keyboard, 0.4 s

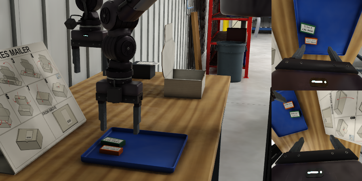R -135 209 1130, 0 100 0, -90 0 45, 92. L -40 320 924, 0 100 0, 95 0 -31, 79. Base. Camera 400, 0 23 97, 100 0 0

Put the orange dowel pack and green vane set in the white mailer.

L> a16 f5 w13 e2
